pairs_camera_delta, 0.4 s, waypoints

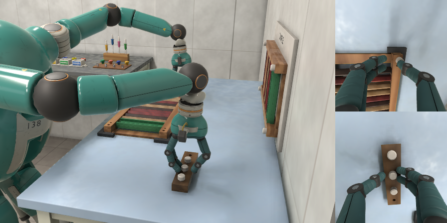R 48 141 822, -4 93 36, -97 -12 21, 24, tips 0 -21 146, 12 20 147, -12 20 147. L 76 -125 1461, 13 94 32, 96 -4 -26, 22, tips 0 22 146, 12 -17 147, -12 -18 147. Base. Camera 458, 1 -94 -35

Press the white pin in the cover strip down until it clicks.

R: position x=+1 y=-1 z=+1 rotation rx=-0.1 ry=+0.0 rz=+0.0 grip=-1 thumb thumb_x=+0 thumb_y=+0 thumb_z=+0 index index_x=+0 index_y=+0 index_z=+1 middle middle_x=+0 middle_y=+0 middle_z=+0 | L: position x=-4 y=+14 z=+10 rotation rx=+0.6 ry=-0.8 rz=+1.8 grip=-15 thumb thumb_x=+0 thumb_y=-4 thumb_z=+1 index index_x=+0 index_y=+0 index_z=+0 middle middle_x=+0 middle_y=+0 middle_z=+0 | base forward=+0 left=+0 turn_left=+0.0
